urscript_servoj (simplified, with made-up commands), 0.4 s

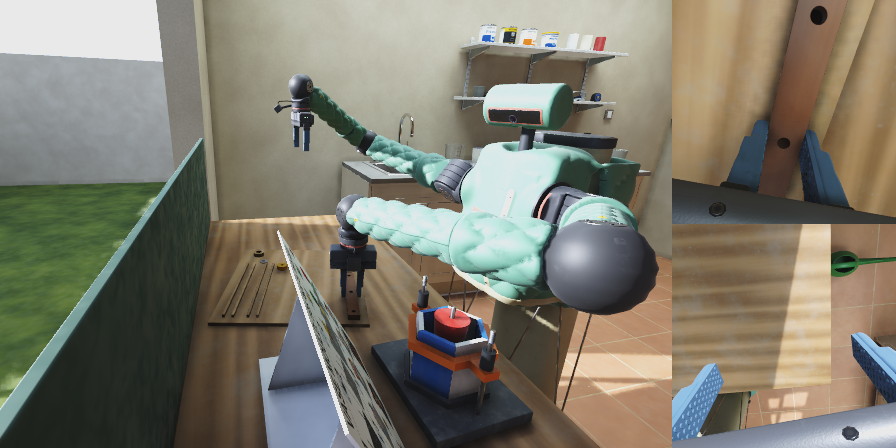R joints 132 80 -101 110 -72 116 -147, 568 -558 1174, 0 0 -100, 0 -100 0, 110. L joints 101 36 -101 121 96 -82 -28, 625 43 884, 0 0 -100, -94 35 0, 27. Torso joints 530. Camera 991 786 1344, -37 -87 -32, -92 38 3
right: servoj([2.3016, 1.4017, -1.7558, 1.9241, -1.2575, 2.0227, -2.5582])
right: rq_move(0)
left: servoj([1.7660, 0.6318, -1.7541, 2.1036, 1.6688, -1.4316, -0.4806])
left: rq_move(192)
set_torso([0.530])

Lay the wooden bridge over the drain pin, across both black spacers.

left: servoj([1.7790, 0.6347, -1.7390, 2.1030, 1.6897, -1.4476, -0.4845])
left: rq_move(255)
